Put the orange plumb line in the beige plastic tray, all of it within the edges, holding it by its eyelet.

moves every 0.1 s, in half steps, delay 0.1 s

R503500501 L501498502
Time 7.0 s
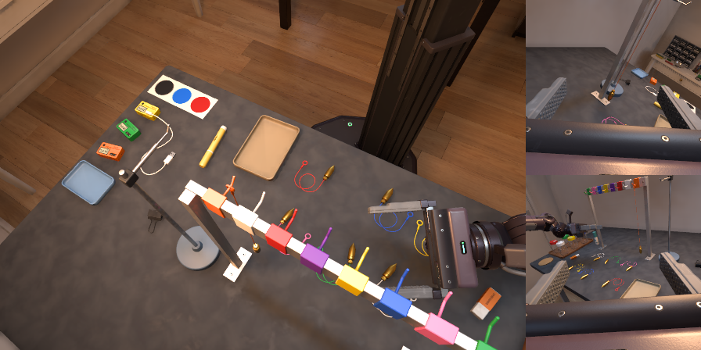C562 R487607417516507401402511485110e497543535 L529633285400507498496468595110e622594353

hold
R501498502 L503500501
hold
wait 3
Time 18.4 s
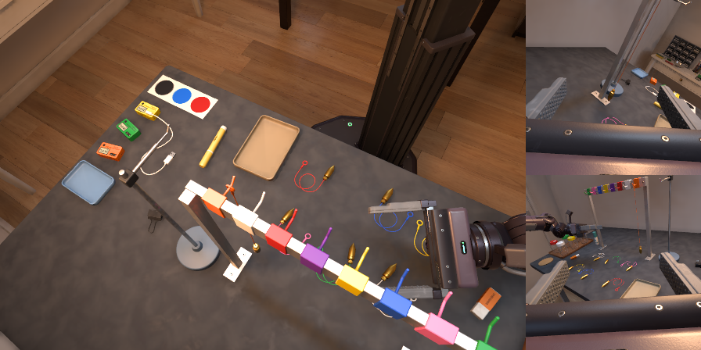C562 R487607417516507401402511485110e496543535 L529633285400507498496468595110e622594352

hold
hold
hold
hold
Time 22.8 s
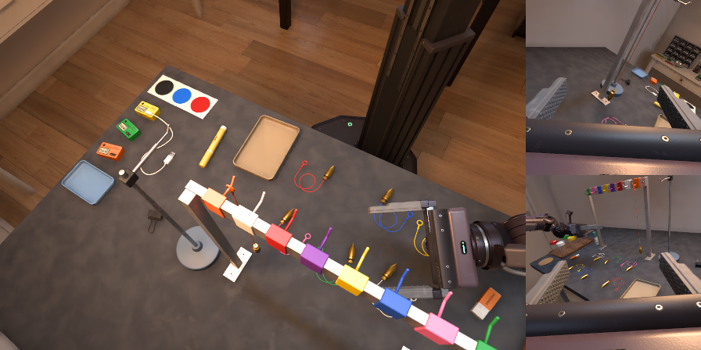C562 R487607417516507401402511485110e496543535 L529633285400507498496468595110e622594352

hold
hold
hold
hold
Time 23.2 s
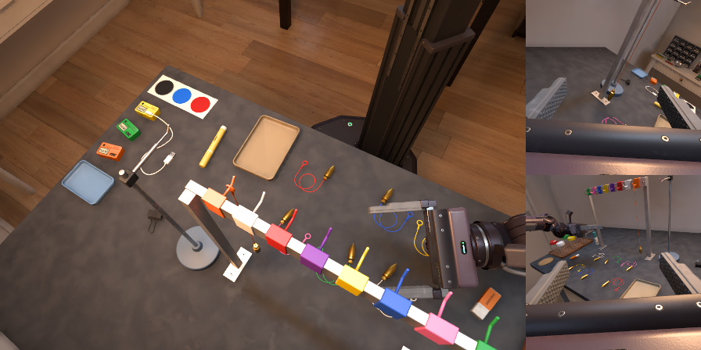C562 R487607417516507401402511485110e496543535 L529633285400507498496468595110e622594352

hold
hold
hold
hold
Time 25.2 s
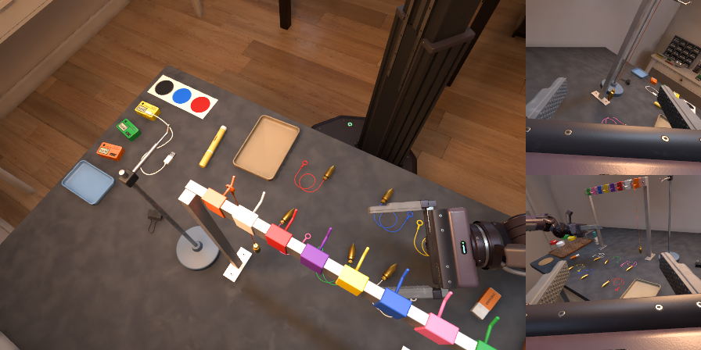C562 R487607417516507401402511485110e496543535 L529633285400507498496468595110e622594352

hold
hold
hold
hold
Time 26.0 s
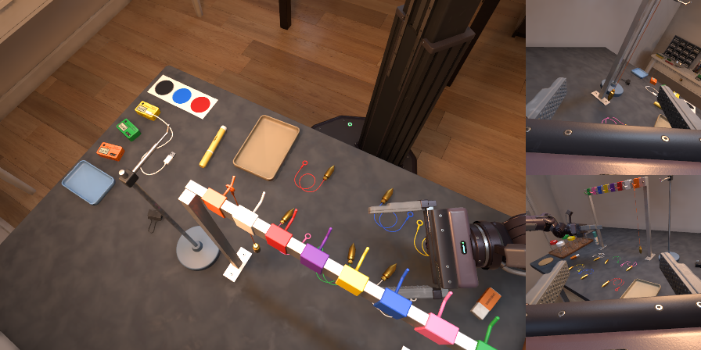C562 R487607417516507401402511485110e496543535 L529633285400507498496468595110e622594352

hold
hold
hold
hold
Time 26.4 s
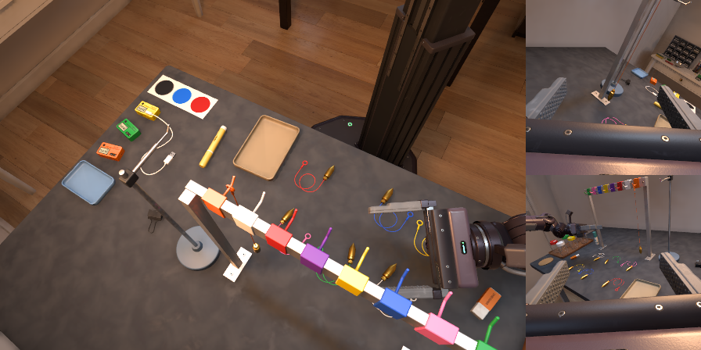C562 R487607417516507401402511485110e496543535 L529633285400507498496468595110e622594352

hold
hold
hold
hold
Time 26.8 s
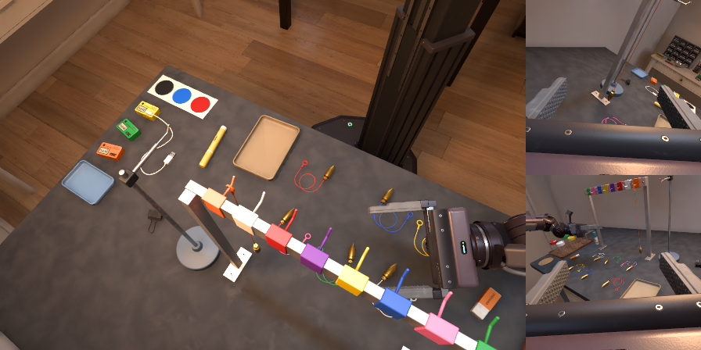C562 R487607417516507401402511485110e496543535 L529633285400507498496468595110e622594352

hold
hold
hold
hold
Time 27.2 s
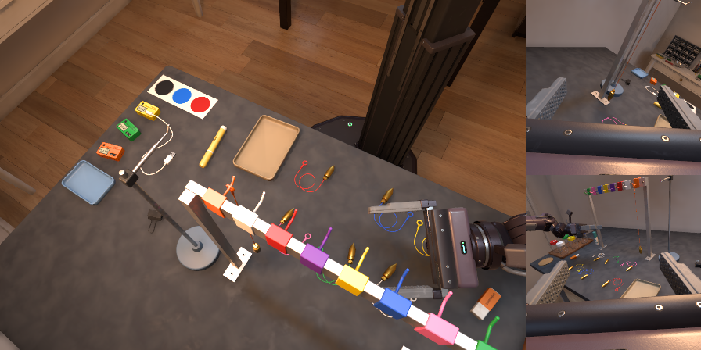C562 R487607417516507401402511485110e496543535 L529633285400507498496468595110e622594352

hold
hold
hold
hold
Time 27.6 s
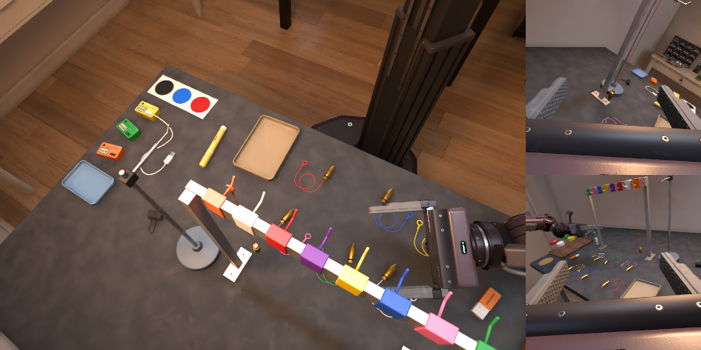C562 R487607417516507401402511485110e496543535 L529633285400507498496468595110e622594352

hold
hold
hold
hold
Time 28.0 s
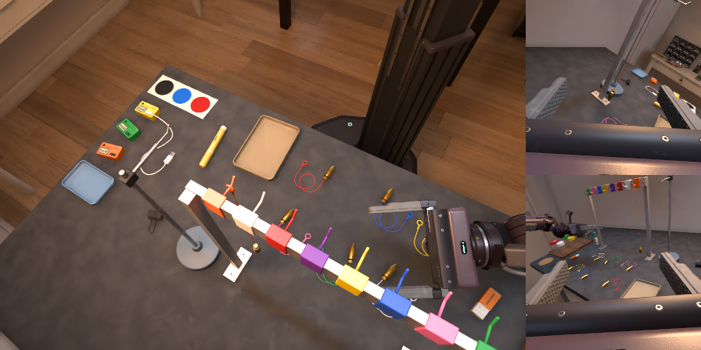C562 R487607417516507401402511485110e496543535 L529633285400507498496468595110e622594352

hold
hold
hold
hold
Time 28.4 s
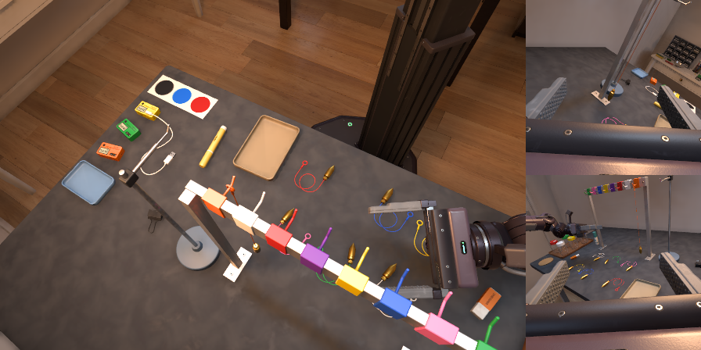C562 R487607417516507401402511485110e496543535 L529633285400507498496468595110e622594352

hold
hold
hold
hold
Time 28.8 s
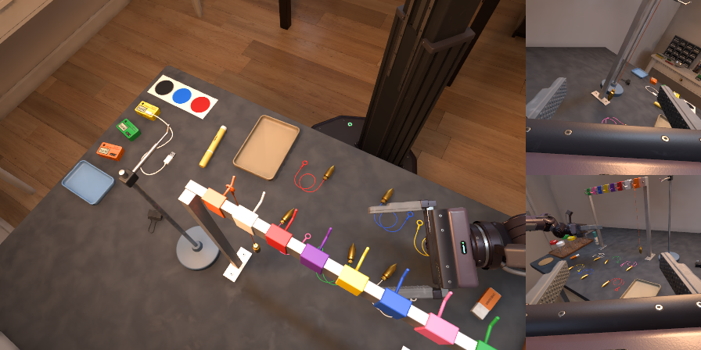C562 R487607417516507401402511485110e496543535 L529633285400507498496468595110e622594352

hold
hold
hold
hold
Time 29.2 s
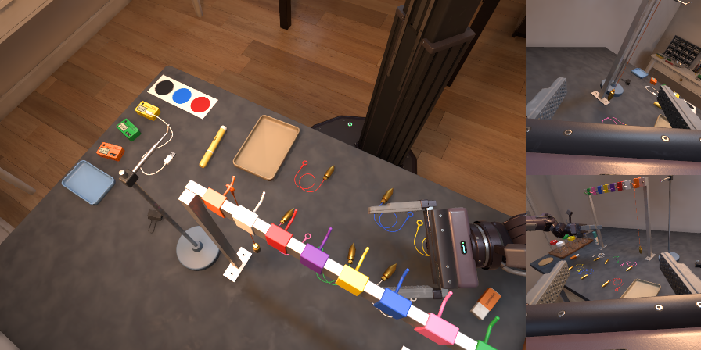C562 R487607417516507401402511485110e496543535 L529633285400507498496468595110e622594352

hold
hold
hold
hold
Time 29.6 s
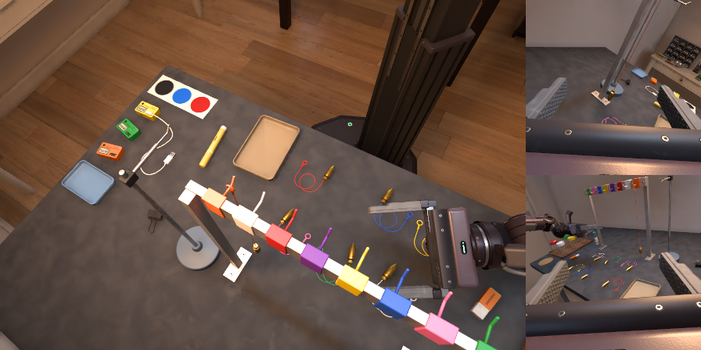C562 R487607417516507401402511485110e496543535 L529633285400507498496468595110e622594352

hold
hold
hold
hold
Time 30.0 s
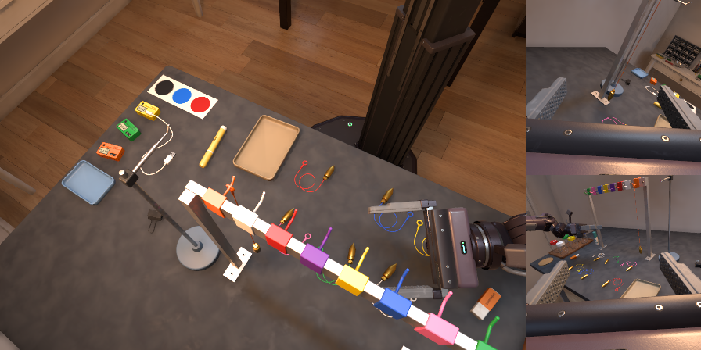C562 R487607417516507401402511485110e496543535 L529633285400507498496468595110e622594352

hold
hold
hold
hold
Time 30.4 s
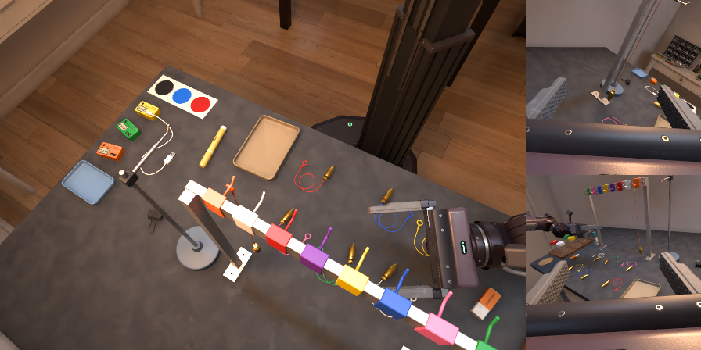C562 R487607417516507401402511485110e496543535 L529633285400507498496468595110e622594352

hold
hold
hold
hold
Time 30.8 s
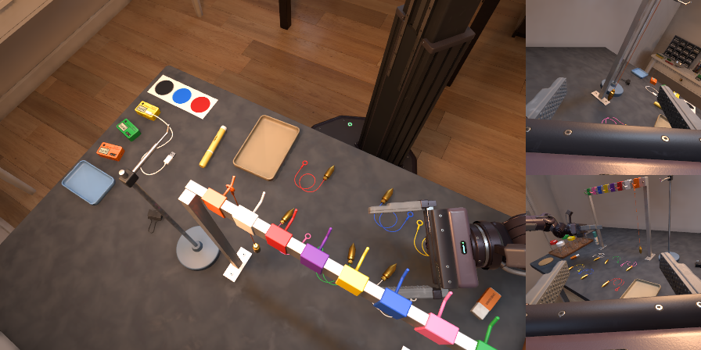C562 R487607417516507401402511485110e496543535 L529633285400507498496468595110e622594352

hold
hold
hold
hold
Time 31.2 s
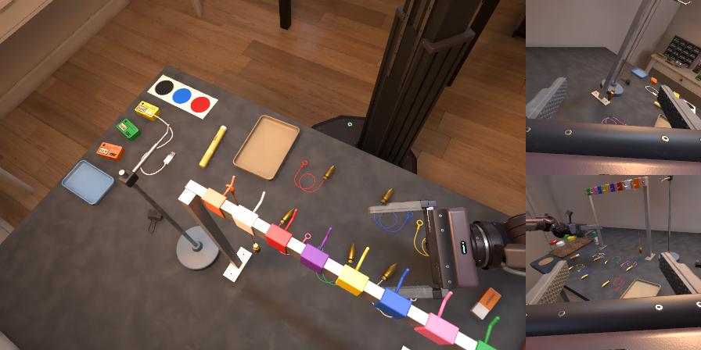C562 R487607417516507401402511485110e496543535 L529633285400507498496468595110e622594352

hold
hold
hold
hold
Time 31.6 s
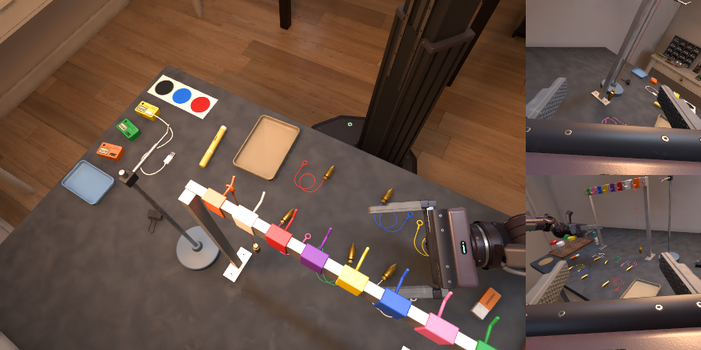C562 R487607417516507401402511485110e496543535 L529633285400507498496468595110e622594352

hold
hold
hold
hold
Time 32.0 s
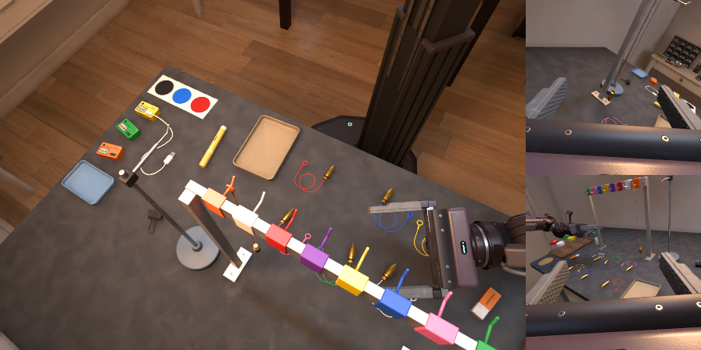C562 R487607417516507401402511485110e496543535 L529633285400507498496468595110e622594352

hold
hold
hold
hold
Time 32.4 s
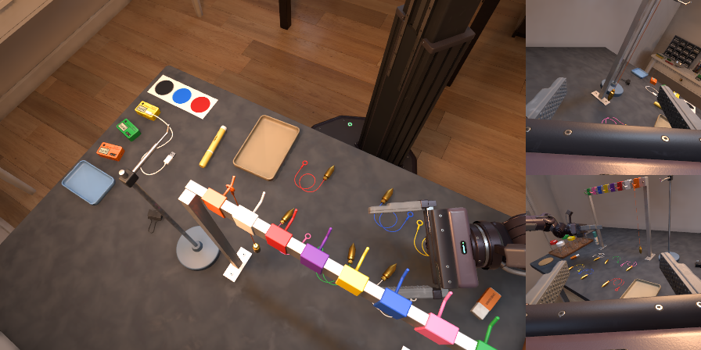C562 R487607417516507401402511485110e496543535 L529633285400507498496468595110e622594352

hold
hold
hold
hold
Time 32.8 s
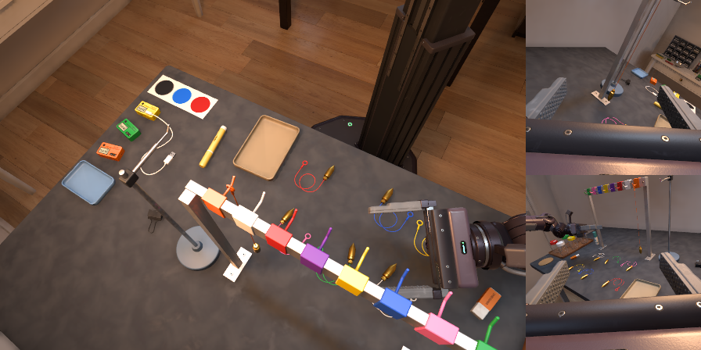C562 R487607417516507401402511485110e496543535 L529633285400507498496468595110e622594352

hold
hold
hold
hold
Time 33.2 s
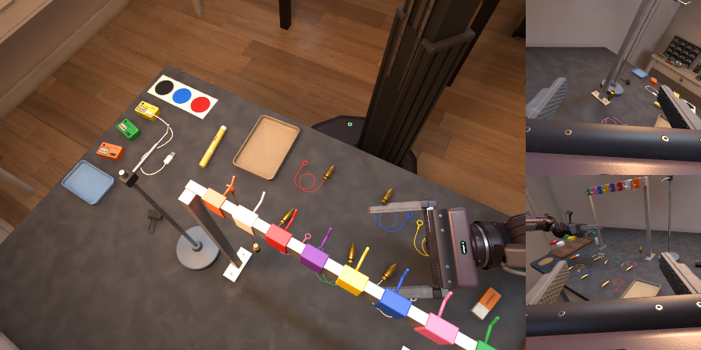C562 R487607417516507401402511485110e496543535 L529633285400507498496468595110e622594352

hold
hold
hold
hold
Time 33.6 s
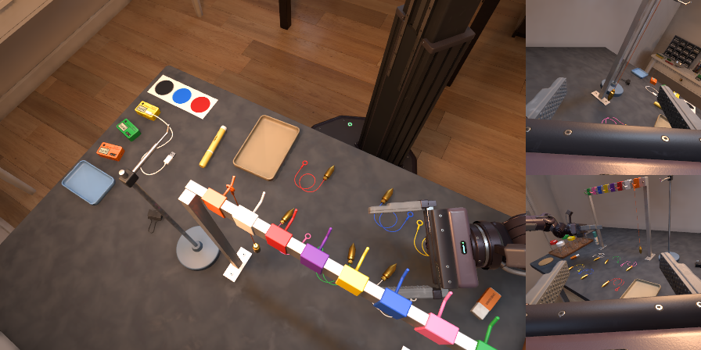C562 R487607417516507401402511485110e496543535 L529633285400507498496468595110e622594352

hold
hold
hold
hold
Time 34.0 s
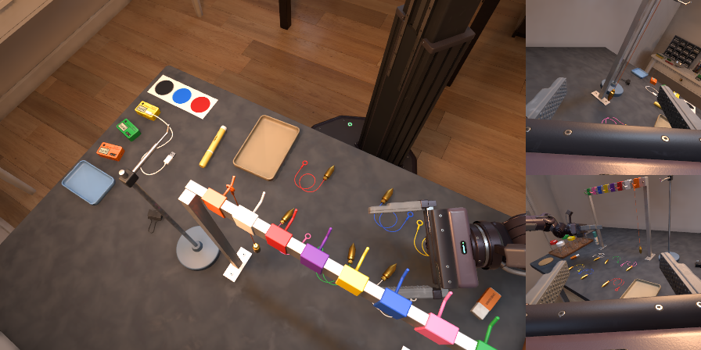C562 R487607417516507401402511485110e496543535 L529633285400507498496468595110e622594352

hold
hold
hold
hold
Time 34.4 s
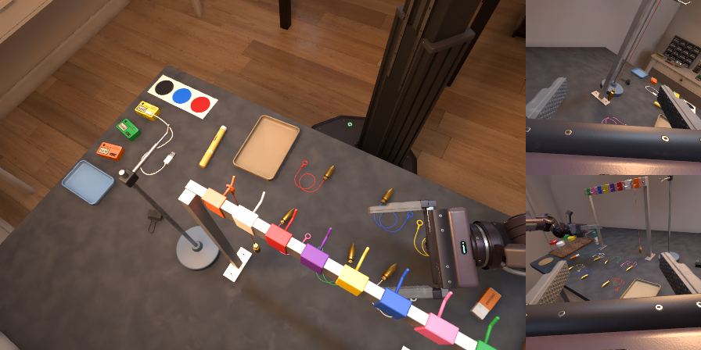C562 R487607417516507401402511485110e496543535 L529633285400507498496468595110e622594352

hold
hold
hold
hold
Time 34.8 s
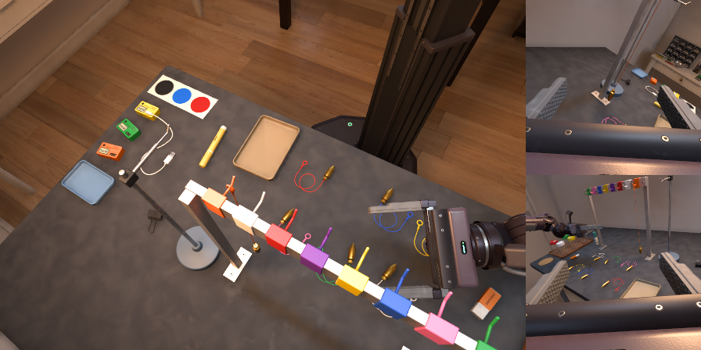C562 R487607417516507401402511485110e496543535 L529633285400507498496468595110e622594352

hold
hold
hold
hold
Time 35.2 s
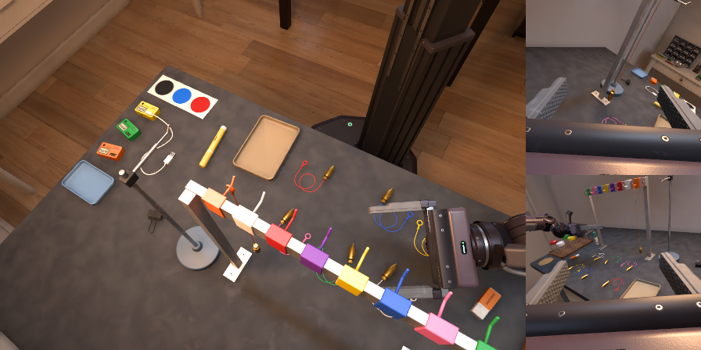C562 R487607417516507401402511485110e496543535 L529633285400507498496468595110e622594352

hold
hold
hold
hold
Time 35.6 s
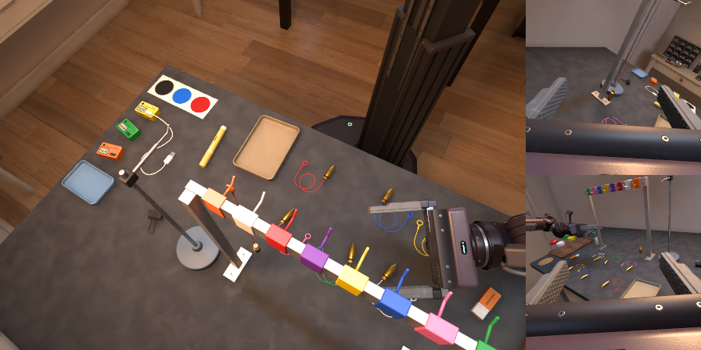C562 R487607417516507401402511485110e496543535 L529633285400507498496468595110e622594352

hold
hold
hold
hold
